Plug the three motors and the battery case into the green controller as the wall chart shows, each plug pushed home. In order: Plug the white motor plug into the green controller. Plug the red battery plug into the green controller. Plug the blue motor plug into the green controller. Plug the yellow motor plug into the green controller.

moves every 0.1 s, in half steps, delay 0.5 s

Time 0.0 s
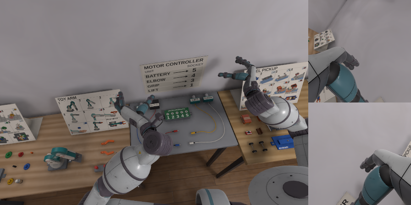C557 R588665406438522575576493565119t521486652i530630654m506630655e688728341 L468651354507527596599506491119t521513652i530370654m506370654e416705247

hold
R500496500e492508501 L500496500
R498488499e472524501 L498490499e500492500
R498480499e454532501 L500480497e500484500
R498470499e450526497 L500472497e501474498
R501464498e449516494 L501464498e500464497
R501456498e450506493 L501456498e501454496
R500450500e448496493 L501450498e500446493
R500442500e445488496 L498442499e499438492
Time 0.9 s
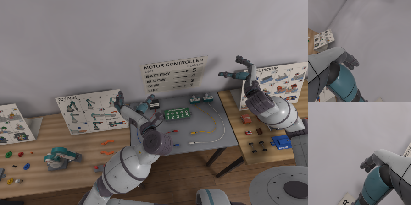C557 R588663406438522575576493565119t521486652i530630654m506630655e686731341 L468650354507527596599506491119t521513652i530370654m506370654e416704247

R498448499e456484495 L498448499e500444493
R498452499503502500500e465482493 L500452500e500450493
R500456500e468482493 L502456501503500500500e500454493
R500458500e472480491 L500460500e500456493
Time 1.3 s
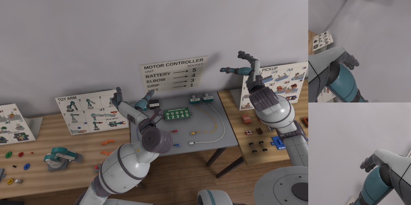C557 R588654405437522575575493565119t521486652i530630654m506630655e675734340 L468641354507527596599506491119t521513652i530370654m506370654e416696247

R500460500e474476491 L500460500e500456493
R500454500e472474491 L501456498e499450494
R500454500e472472491 L500452497e500448493
R498452499502500501500e472470491 L500452497e499448492
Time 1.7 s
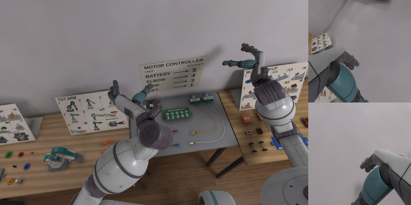C557 R588643405438522575576492565119t521486652i530630654m506630655e665730339 L468629354507527596599506491119t521513652i530370654m506370654e416684245

R498456499e474472491 L500458500e500450493
R500460500e477472490 L500460500e500454493
R500462500e478472489 L500460500e499456492
R501456498e476468489 L500456497e500450490
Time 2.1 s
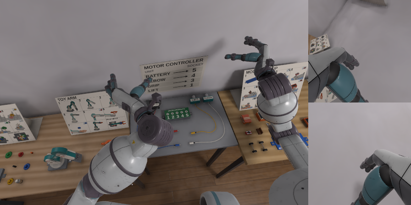C557 R588633405438522575576492565119t521486652i530630654m506630655e659724337 L468620354507526596599506492119t521513652i530370654m506370654e416673244

R500456497e475468486 L500458497e500450487
R500454497e474466485 L500456497e501444486
R500454500e475466484 L500456500e499442484
R500458500e474468481 L500456497e499444484
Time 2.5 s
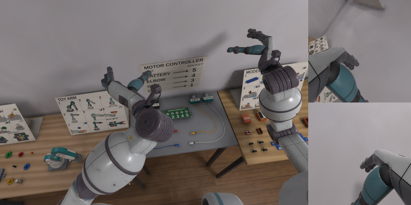C557 R588624405438521575576492565119t521486652i530630654m506630655e653718335 L468611353507526596599506491119t521513652i530370654m506370654e416662242

R500458497e474468478 L501460498500500500500e500442483
R501456498e472466477 L501456498e500434477
R500458500e470466473 L501456498e500426473
R499462502e467470467 L500460500e501420468
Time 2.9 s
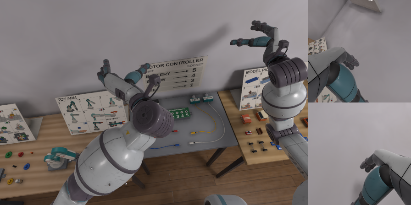C557 R588614405438521575576492565119t521486652i530630654m506630655e648711333 L468601353507526596599506492119t521513652i530370654m506370654e416651239

R499466502e465472463 L500466503e502418464
R500476503e469476459 L499474502e503416462
R501490506e466488462 L499486504497500500500e503432470
R501500506497500500500e460500473 L501494506e502458484
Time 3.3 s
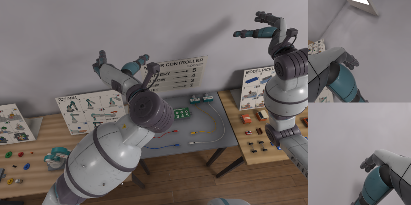C557 R588604405438521575576492565119t521486652i530630654m506630655e642703328 L468592353507526596599506492119t521513652i530370654m506370654e416637235

R500512507e464510485 L501506508
hold
hold
L500494497500500500500
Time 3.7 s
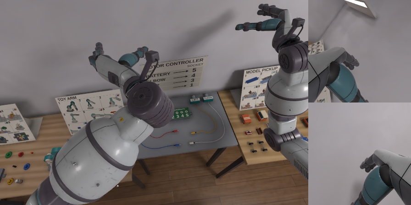C557 R588598405438521575576492565119t521486652i530630654m506630655e635697321 L468585353506526596599506492119t521513652i530370654m506370654e416619228

R501494496
hold
B500504502
B499510505
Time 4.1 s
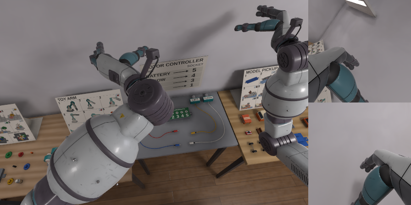C557 R588600406437522575575493565119t521486652i530630654m506630655e629698316 L468586355506527596599506492119t521513652i530370654m506370654e417614226

B499517509
L490500497 B499523512
B498527514
B498531516
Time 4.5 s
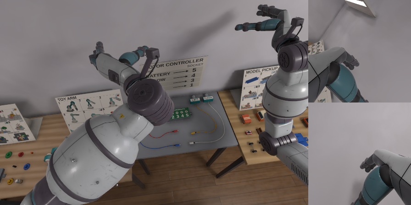C557 R588599406437522575576493565119t521486652i530630654m506630655e629698316 L468586354506527596599506492119t521513652i530370654m506370654e417614226

B498533517
B498535518
B497535518
B497534518
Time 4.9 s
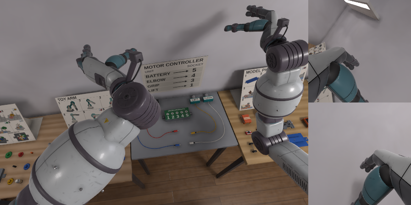C557 R575599406435522573574493567119t521486652i530630654m506630655e620698317 L457585351503527596600507495119t521514652i530370654m506370654e410613221

B498532517
B498529515
B498525513
B499519510
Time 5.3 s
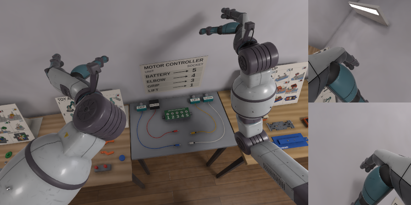C557 R550599404432522570570493571119t521486652i530630654m506630655e600698318 L435585343498527596600506500119t521514652i530370654m506370654e395614212

B500513507
B500508504
hold
hold
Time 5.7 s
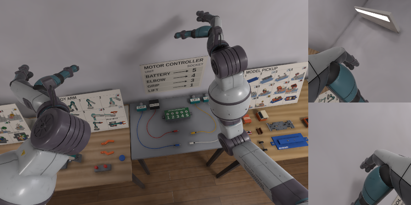C557 R526599401428522566566493574119t521486652i530630654m506630655e580697318 L414586334494527596600506505119t521514652i530370654m506370654e381614201

hold
hold
hold
hold
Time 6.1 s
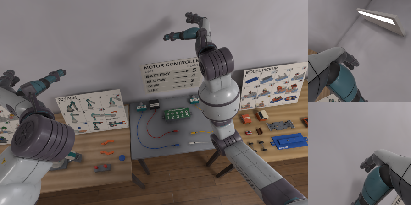C557 R517599400427522565565493576119t521486652i530630654m506630655e572697317 L406586331492527596600506506119t521514652i530370654m506370654e375614196

Rm500499500
Ri498500500m500485501
Ri495500500m500447484
Ri493500499m502429455
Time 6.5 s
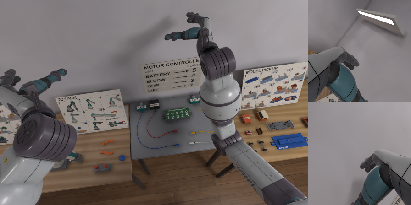C557 R518599400427522565565493576119t521486652i530630654m506630655e572697317 L408585331492527596600507506119t521514652i530370654m506370654e375614196

R500500500i494500499m503444445
Rm502475458
Rm501494482
Rm500498492
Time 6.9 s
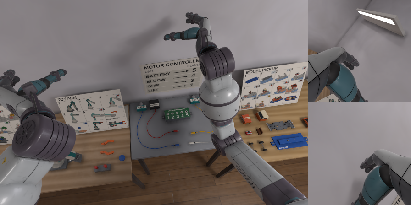C557 R518599400427522565565493576119t521486652i529630654m506622655e571697317 L407585331492527596600506506119t521514652i530370654m506370654e375614196

Rm500500494
hold
Li498500500m500515500
Li495500500m500548488
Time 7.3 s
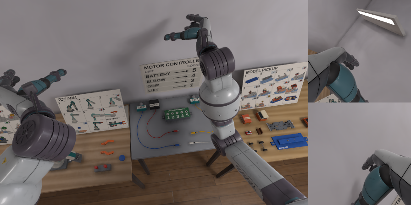C557 R518599400427522565565493576085t521486652i522629653m508555600e571698317 L407585331492527596600506506119t521514652i530370654m506370654e375613196

Li493500499m502569459
Li494500499m503558442
Lm503529452
hold
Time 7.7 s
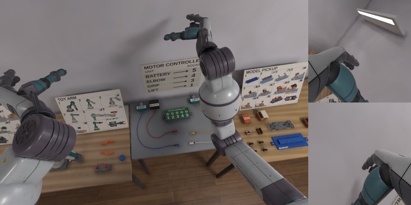C557 R518599400427522565565493576085t521486652i522629653m508555593e572698317 L407585331492527596600506506119t521514652i530370654m506370654e375614196

Lm500501493
Lm500500498
R502506497t500502501i499490502e514502501 L502508501497502500500t500498501i499510502
R510528487498496496500t500506501i499487502e558512506 L508530506493508500500t500494501i499513502m500500499
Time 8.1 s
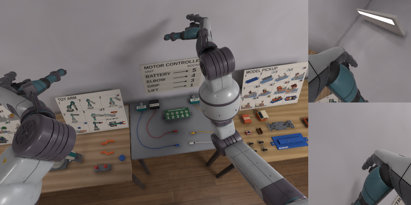C557 R518599400427522565565493576085t521486652i522629653m508555593e572698317 L407585331492527596600506506087t521514652i523371653m508443608e375614196

R517554478496492492500t500509501i500485501e605520507 L517556510487516500500t500491501i500515501
R526576472496490489500t500511501i500488500e639524502 L525578516482524501500t500489501i500512500
R530586467496488489500t500511501i500489500e659518495 L527590520478528503500t500489501i500511500e498650546
R531594463492486487500i500490497e646524480 L527600520476528502500i500510497e507630533
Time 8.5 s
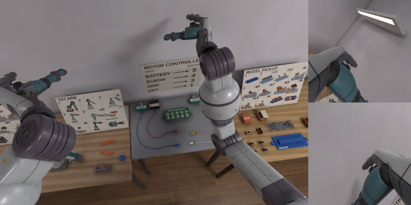C557 R518599400427522565565493576085t521486652i522629653m508555593e572698317 L407585331492527596600507506085t521514652i522371653m509445594e375613196

R531594459492484487500t500504498i501489491e590546458 L527600518476528502500t500496498i501511491e511604518
R531594456494484485500t500506499i502490486e561560443 L528600516474530501500t500494499i502510486e514584508
R529598459494486485500t500509500i503491484e563558440 L527604518474530501500t500491500i503509484e512566501
R530592460495486486500t500509499i502491489e570546440 L528600519476530502500t500491499i502509489e511550496
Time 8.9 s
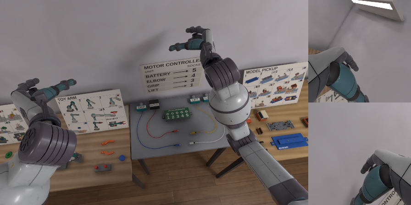C557 R522612394426527561561490579065t522497655i522611654m508555593e591701318 L412599333505538592599507491065t522503655i522389654m509445593e373632202

R531596463492486487500t500510493i501490495e574542435 L532604521478530503500t500490493i501510495e510540493
R531596463492486487500t501512485i501490499e575536434 L532602521479530504500t502488485i501510499e509534492
R530592460494486488500t502512481i501495500e576530432 L531600519481530506500t502488481i501505500
R530598460492486487500t502510486i501495500e577528428 L531604516481530506500t502490486i501505500
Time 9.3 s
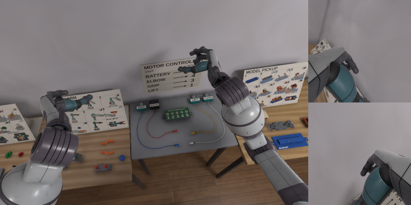C557 R528633385423537552552488585050t522505653i523596643m508555593e613711310 L419622337524554581595504469050t522495653i523404643m509445593e375656207

R530594460494486485500t501509493i500496500e574522428 L532602514484530508500t500491493i500504500
R529594462495488486500t500509498e574514428 L532602514487532508500t500491498i500503500
R529596462494488488500 L532606514488532509500
R529594462494486488500 L533604513492532511500
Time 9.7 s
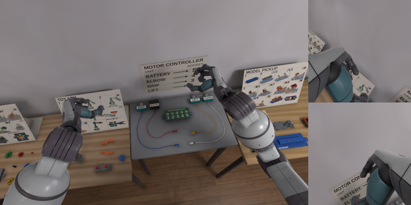C557 R535654377423547543542487590030t523519644i525585635m508555593e629720296 L426645341538567563585500448030t523481644i525416635m509445593e378665205

R529594462492486487500 L534602511494532511500
R527594460492486487500e570490430 L534604511494532511500t500499500
R527594460494486488500t500501500e569484432 L534606511496532512500
R529594462495488486500e567482435 L534604511496534512500t500499500
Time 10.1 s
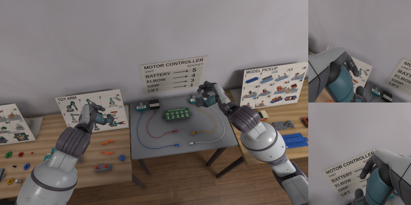C557 R541675367424556534532487594016t524531633i526580635m508555593e645725281 L434668343547576545571498430016t524469633i526419635m509446593e379669203

R529598462494488485500t500501500 L536606509496534512500t500501500i500501500
R529594462494486488500t500499500 L537602511497532510500t501498499i501504499m500500498
R529594462494486488500t501502499i501497499m500500498 L536602509497530510500t501500500i500501500m500501500
R529594462494488488500t501500500i500499500m500500501 L528586509497526510500t500497499i500502499m500500499
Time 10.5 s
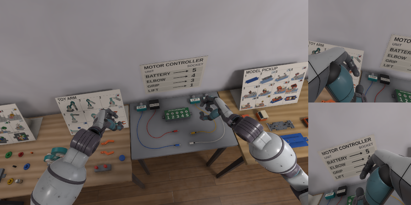C557 R547695358427565523521489597014t524533633i526580635m508555593e660726265 L441691345549582529552499414013t524466633i526419635m509446593e380673203

R527594460494488488500t500502500i500501500m500500501 L521562506497520508500t500499500i500498500m500500501
R522594464492488487500e539472472 L513532502499510504500i500498500
R516590469494486485500i500501500 Lt500500501
R502582481494486485500t500501500 L500500500500500500500
